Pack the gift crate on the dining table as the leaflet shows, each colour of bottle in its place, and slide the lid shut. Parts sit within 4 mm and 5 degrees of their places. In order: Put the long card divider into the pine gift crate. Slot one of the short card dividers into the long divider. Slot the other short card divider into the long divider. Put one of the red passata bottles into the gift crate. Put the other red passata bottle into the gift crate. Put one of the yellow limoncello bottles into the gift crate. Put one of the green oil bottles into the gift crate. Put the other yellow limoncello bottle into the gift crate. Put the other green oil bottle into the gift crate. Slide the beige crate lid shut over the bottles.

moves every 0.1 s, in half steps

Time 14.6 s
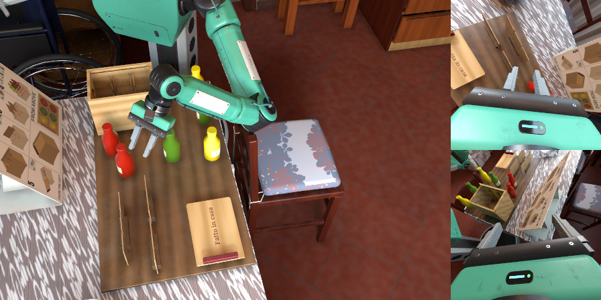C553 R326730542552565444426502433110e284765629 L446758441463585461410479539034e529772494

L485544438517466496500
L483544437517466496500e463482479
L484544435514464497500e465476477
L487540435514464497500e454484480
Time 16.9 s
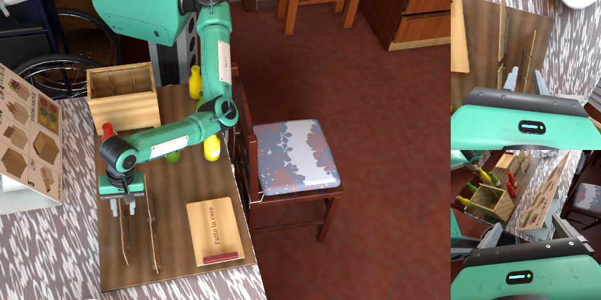C553 R326730542552565444426502433110e284765629 L436785410495599485402492481034e500763484

L489542488527500491500
L492542490521500492500
L496542495513500494500
L498540499507500497500
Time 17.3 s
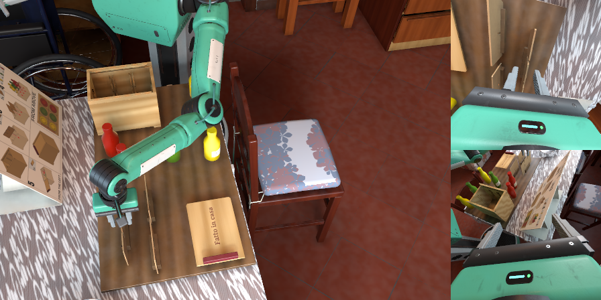C553 R326730542552565444426502433110e284765629 L434794408500600499402500480034e489758482

L502534501
L503528499
L502516501500500500500
hold
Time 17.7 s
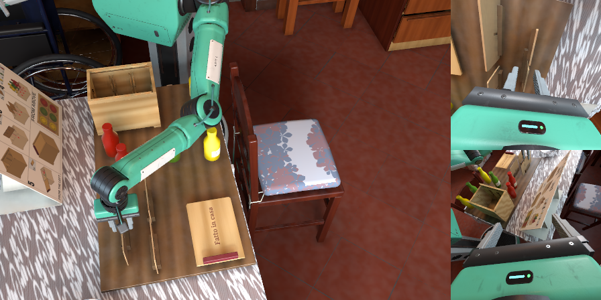C553 R326730542552565444426502433110e284765629 L434799408500600500402500480034e488760483

hold
L503498502500500500466
hold
hold
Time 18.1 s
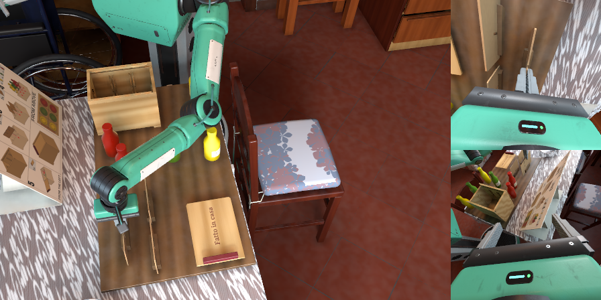C553 R326730542552565444426502433110e284765629 L434799408500600500402500480002e488760483

hold
hold
hold
L503466502
L504434505
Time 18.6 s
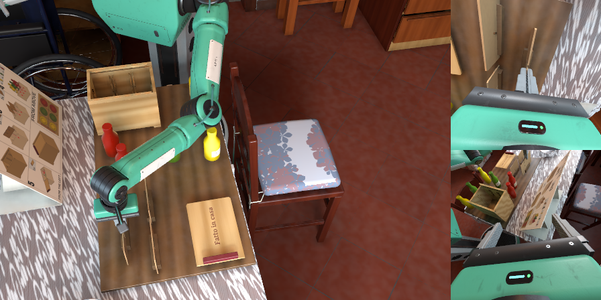C553 R326730542552565444426502433110e284765629 L434798408500600500402500480002e488759482

L499416523496508502500
L496420547493520503500e539486494
L491420566492528505500e559478493
L490420579492534505500e569462492
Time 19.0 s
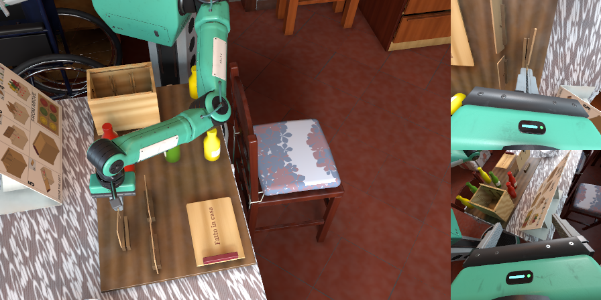C553 R326730542552565444426502433110e284765629 L433780416498600496400498492001e496755481

L489422585492536505500e571448493
L487422587492536505500e564434493
L487422587491536504500e555426495
L487422587491536504500e549420498
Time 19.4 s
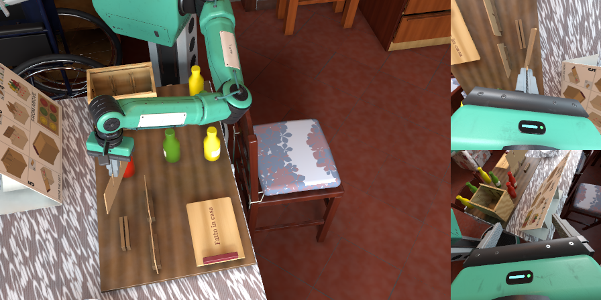C553 R326730542552565444426502433110e284765629 L430764433494599489402496518001e511743480

L487422587491536504500e538420500
Re501498498 L487424587490536501500e531420503
L488428590490536501500e523424505
L488436594491538499500e510446504
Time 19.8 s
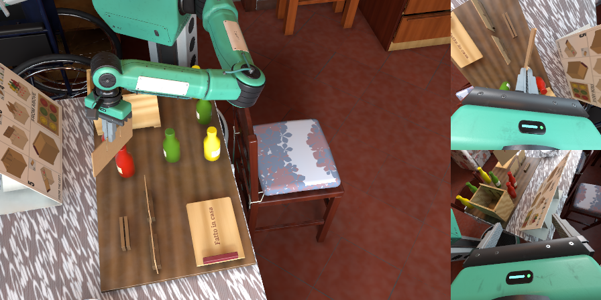C553 R326730542552565444426502433110e284766629 L427749451490598483409498542001e518726480

L486446600493538496500e504444505
L485458606494538494500e495446504
L487472610497540493500e492450505
L487486613501540491500e486456503
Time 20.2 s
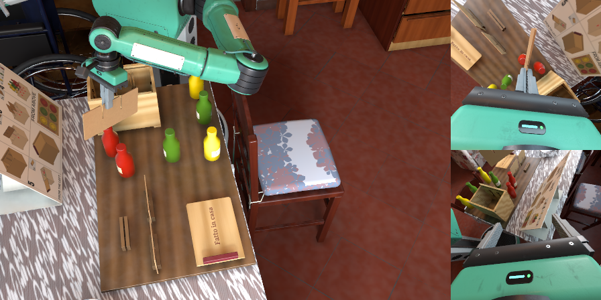C553 R326730542552565444426502433110e284765629 L424740472488597481425504565001e519715481

L486500615505538489500e475470498
L486512615506538490500e465488495
L488524616509538489500
L488532616510536488500
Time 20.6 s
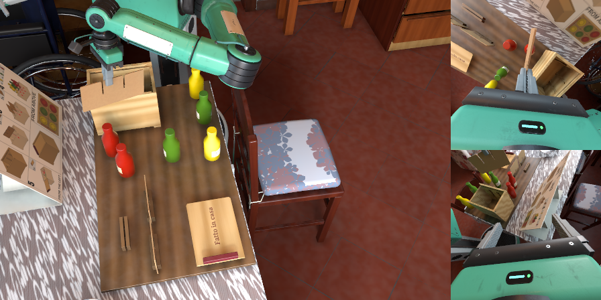C553 R326730542552565444426502433110e284765629 L421742495492599487445506584001e513711481

L489534614510536488500
L489534614512536489500
L490532605513532491500
L492528594512528493500
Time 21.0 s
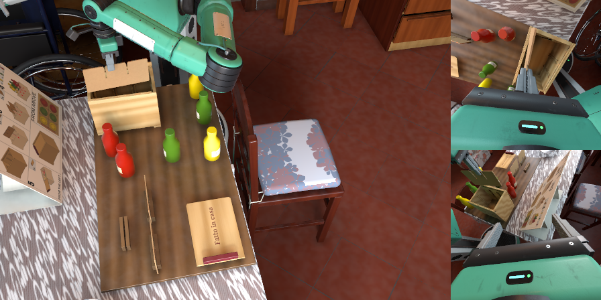C553 R326730542552565444426502433110e284765629 L418750518498600496468504595001e500713479

L494520572508522495500
L498514548507516497500
L501506524
hold
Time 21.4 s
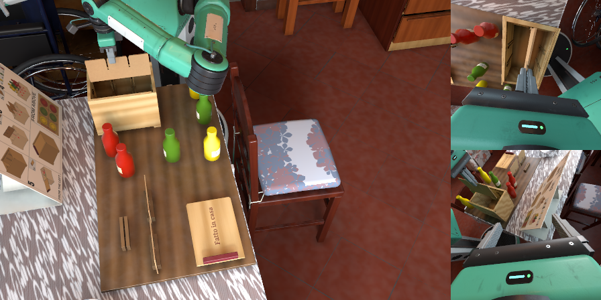C553 R326730542552565444426502433110e284765629 L417753529500600500480500598001e493715478

L502498501
hold
hold
hold
L506504502
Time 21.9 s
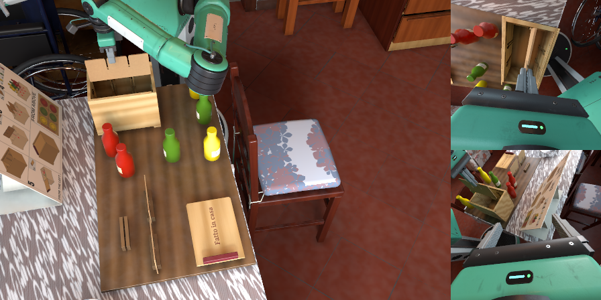C553 R326730542552565444426502433110e284765629 L417753529500600501480499598001e493715478

L508508503
L506512502
L503512502
L503514502
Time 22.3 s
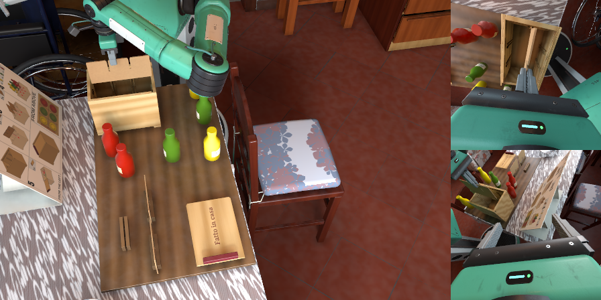C553 R326730542552565444426502433110e284765629 L417756529500600501480499598001e493716478

L502514501
L500512500
L499512502
L499516502
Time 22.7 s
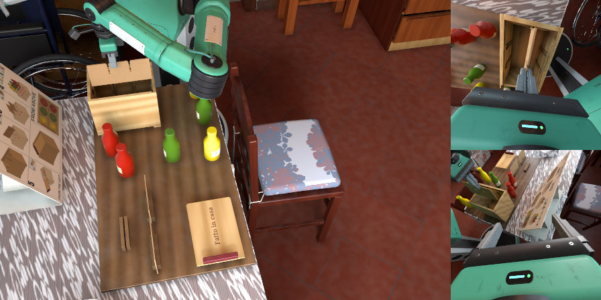C553 R326730542552565444426502433110e284765629 L417759529500600501480500598001e493718478

L502522501
L504534500
L504548500499502502500
L506552502
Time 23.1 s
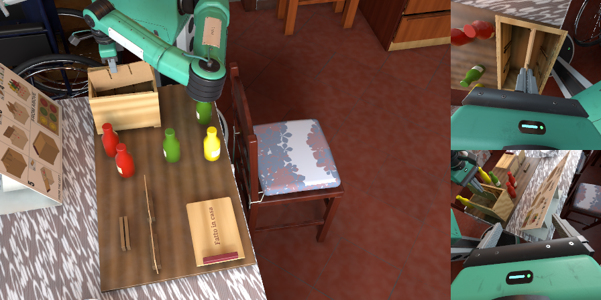C553 R326730542552565444426502433110e284765629 L416765529502600501480500598002e492722478

L508548503e507524500
L508546503
L508548503
L506564502
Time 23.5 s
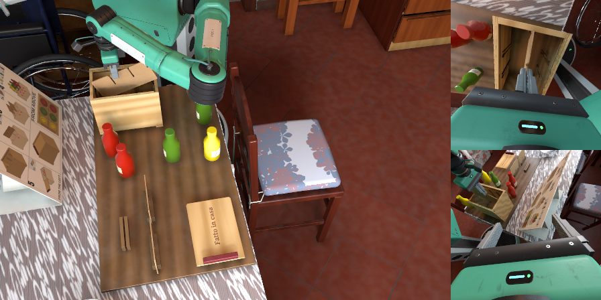C553 R326729542552565444426502433110e284765629 L417770529501600500480500598002e493724478

L504584500
L504598500502500501500
L504574500
L507556504
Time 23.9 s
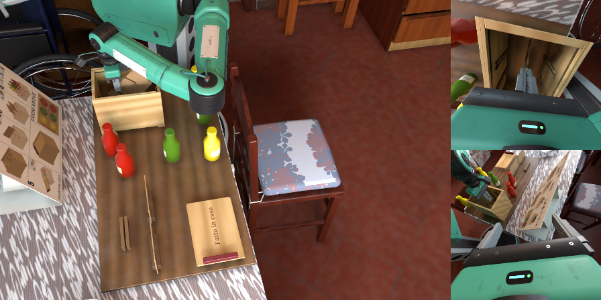C553 R326730541552565445426502433110e284765629 L417786529502600501480500598003e493734477

L505550503
L505544503
L504554500
L506556499
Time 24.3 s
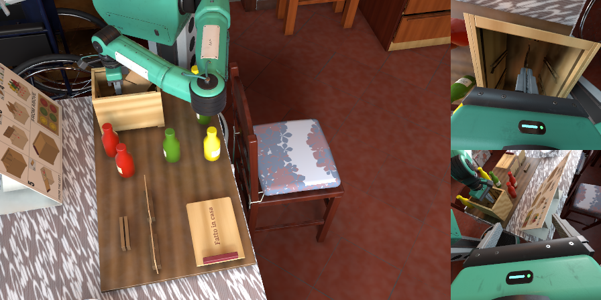C553 R326730542552565444426502433110e284765629 L416789529500600499480501598002e493736478

hold
hold
hold
L509526501
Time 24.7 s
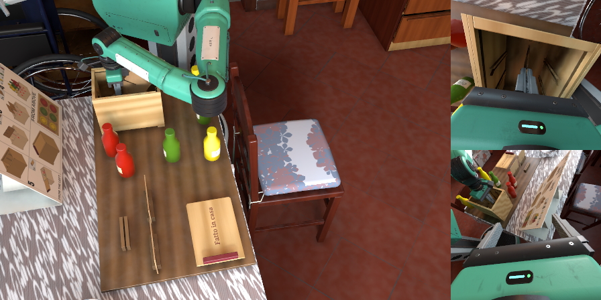C553 R326730542552565444426502433110e284765629 L416789529500600499480501598002e494737478

L509508501
L508490503
L508472503
L505456503
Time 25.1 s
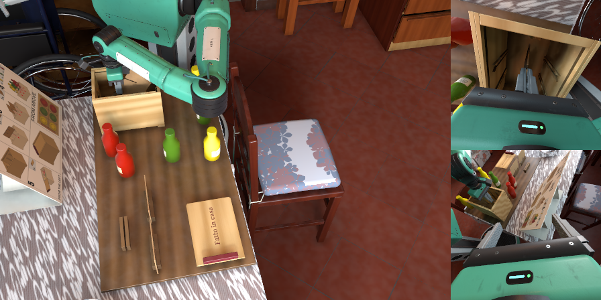C553 R326730541552565445426502433110e284765629 L417786529500600500480500598002e494736478

L502452504
L501454503
L502454501
L503454499
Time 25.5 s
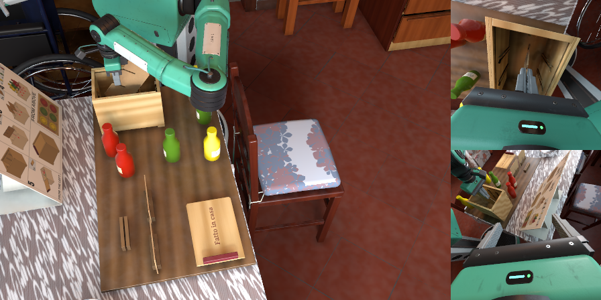C553 R326730542552565444426502433110e284765629 L417776529500600500480500598002e494730477

L503456499
L502456501
L502456501
L502456501
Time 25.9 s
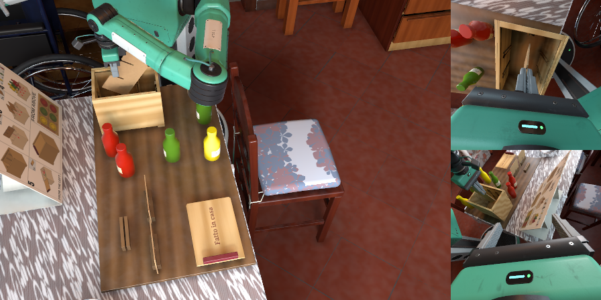C553 R326730542552565444426502433110e284765629 L417767529500600500480500598002e493724478

L502456501e498466503
L503460502e501468503
L503466502e498478503
L503480502
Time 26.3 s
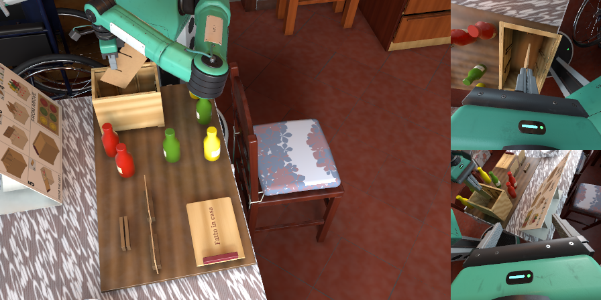C553 R326730542552565444426502433110e284765629 L417759529500600500480500598002e493718478

hold
L503500499
hold
L504496498
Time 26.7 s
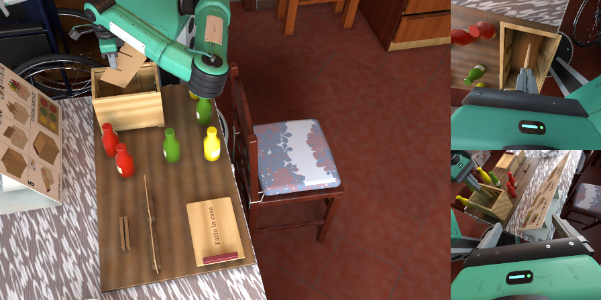C553 R326730542552565444426502433110e284765629 L417759529500600500480500598002e493718478

L513480480498500506500
L522460457496500514500
L534442439496500521500
L540434426495500523500
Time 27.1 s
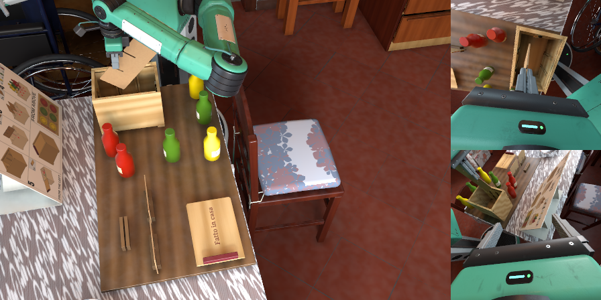C553 R326730542552565444426502433110e284765629 L422750519489599498480500598002e505717479

L544436416494500525500
L544446412494500525500
L547460407494498525500
L551472402496498526500
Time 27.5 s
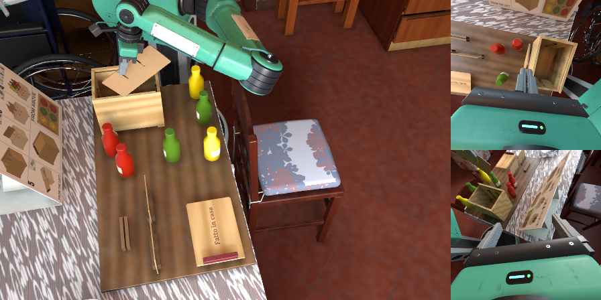C553 R326730542552565444426502433110e284765629 L431740500472596494480500598002e529720484

L553490401494500527500
L552506403493500526500
L548530410493500526500
L543550418494500527500
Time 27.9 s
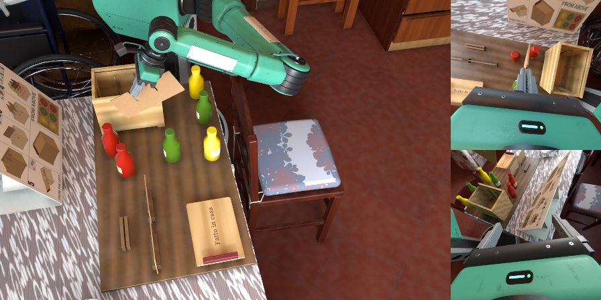C553 R326730542552565444426502433110e284765629 L441743480454588491480500598002e549730494

L534572432494498527500e582548561
L528586444493498526500
L523594453493500526500
L520598458496500526500
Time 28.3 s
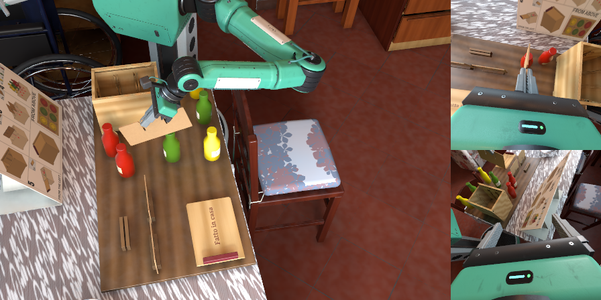C553 R326730542552565444426502433110e284765629 L447762468438577488480500598002e564739506

L520598458496500526500
L520596461494498525500
L519590462495498523500
L516580467496500521500
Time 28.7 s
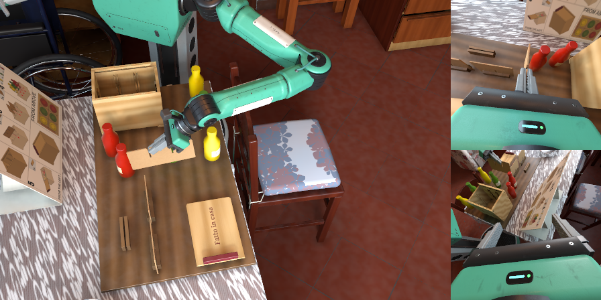C553 R326730542552565444426502433110e284765629 L451782459426565485480500598002e571746515

L513562475498500515500
L511544483498498511500
L504538493
L503542499499500502500
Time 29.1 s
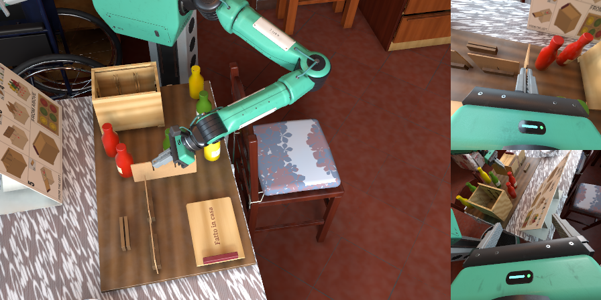C553 R326730542552565444426502433110e284765629 L452792456422560484480499598002e572750518

L501540503
L501530503
L499522502
L499516502e496500495
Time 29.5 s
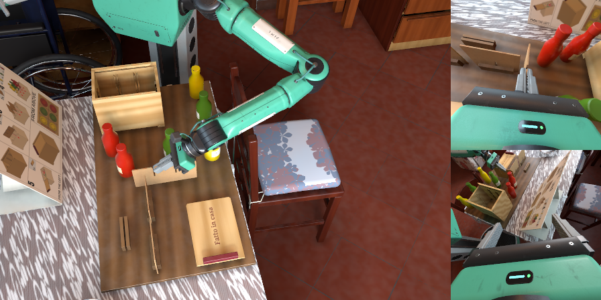C553 R326730542552565444426502433110e284765629 L452798456422560484480500598002e571752518

hold
L502500501
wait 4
L499498502
hold
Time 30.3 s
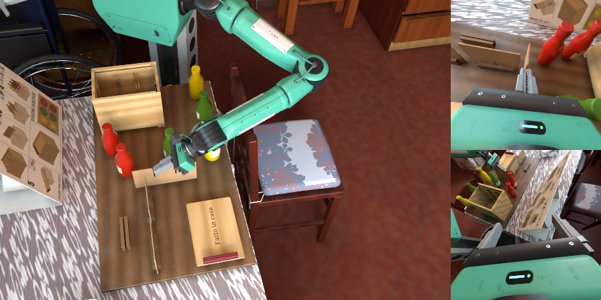C553 R326730542552565444426502433110e284765629 L452799456422560484480500598002e571752517

hold
hold
L501498503500500500511
hold
hold
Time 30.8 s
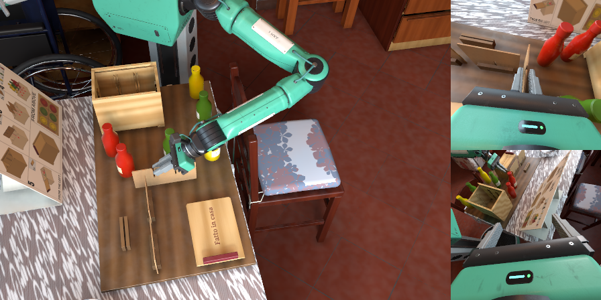C553 R326730542552565444426502433110e284765629 L452799456422560484480499598013e571752517

hold
hold
hold
L503502502500500496500
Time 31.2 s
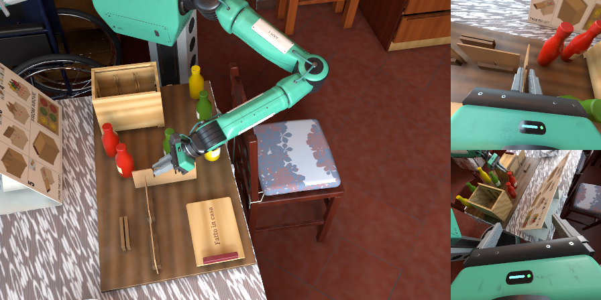C553 R326730542552565444426502433110e284765629 L452799456422560484480499598013e571752517

L510506504502500485500
L511508505504500474500
L507504504507500467500
L503500502507500462500
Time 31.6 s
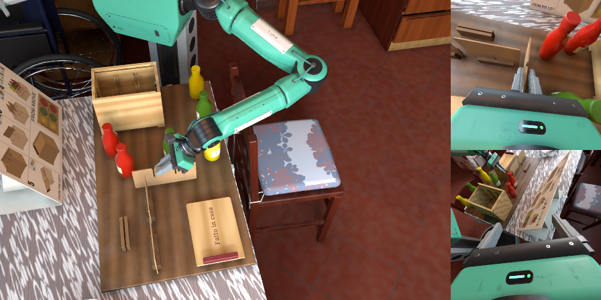C553 R326730542552565444426502433110e284765629 L454801457432572486480499598013e569751514

L502498501507500459500
L503498502507500459500
L503498502507500462500
L503498502507500462500
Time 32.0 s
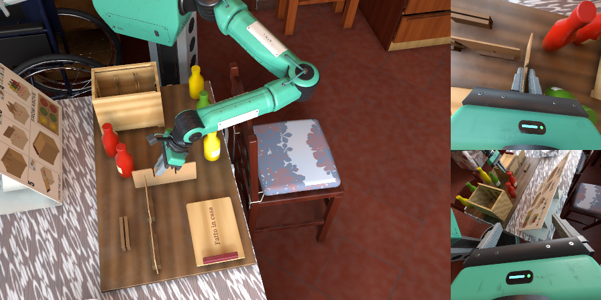C553 R326730542552565444426502433110e284765629 L454801457455589491480500598013e561750506

L503496502507500462500
L503494502509500460500
L504496500509500460500
L503494502507502462500
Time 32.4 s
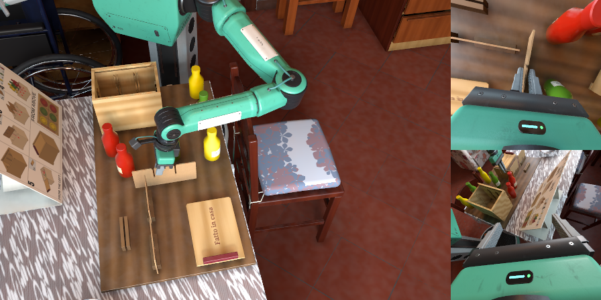C553 R326730542552565444426502433110e284765629 L455800457482598497479500598013e550748497

L503494502505500465500
L503494502504500474500
hold
hold
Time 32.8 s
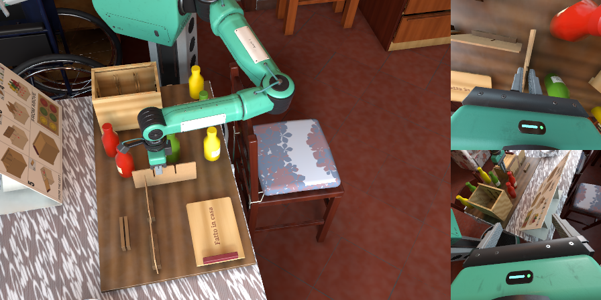C553 R326730542552565444426502433110e284765629 L455799457500600500480500598013e542747491

hold
L502498501498500499487
hold
hold
